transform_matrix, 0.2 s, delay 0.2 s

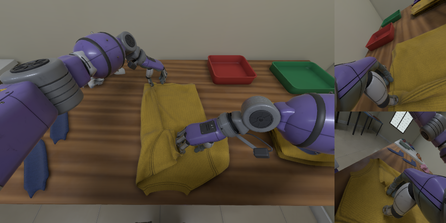R 352 -76 23, 0 15 -99, 0 99 15, 29, tips 15 25 125, 21 69 125, 4 69 125, -13 70 122. L 687 49 28, 1 -2 -100, -39 92 -2, 34, tips 15 -22 124, 21 -71 125, 4 -72 125, -13 -72 122. Base. Head 0 52. Camera 185 0 436, 62 0 -78, 0 -100 0
right matrix: -1.000 0.002 -0.001 0.352 0.001 0.989 0.151 -0.076 0.001 0.151 -0.989 0.023; gripper: 0.029; thumb: 0.015 0.025 0.125; index: 0.021 0.069 0.125; middle: 0.004 0.069 0.125; ring: -0.013 0.070 0.122
left matrix: -0.921 -0.389 0.010 0.687 -0.389 0.921 -0.021 0.049 -0.001 -0.024 -1.000 0.028; gripper: 0.034; thumb: 0.015 -0.022 0.124; index: 0.021 -0.071 0.125; middle: 0.004 -0.072 0.125; ring: -0.013 -0.072 0.122
base: 0.000 0.000 0.000
head: 0.000 0.902

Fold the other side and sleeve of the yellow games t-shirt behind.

right matrix: -1.000 -0.031 -0.006 0.354 -0.031 0.994 0.103 -0.096 0.003 0.103 -0.995 0.023; gripper: 0.032; thumb: 0.015 0.023 0.125; index: 0.021 0.070 0.125; middle: 0.004 0.070 0.125
left matrix: -0.901 -0.434 0.017 0.690 -0.434 0.900 -0.038 0.014 0.001 -0.042 -0.999 0.027; gripper: 0.039; thumb: 0.015 -0.020 0.124; index: 0.021 -0.074 0.125; middle: 0.004 -0.074 0.125; ring: -0.013 -0.075 0.122
head: -0.002 0.902
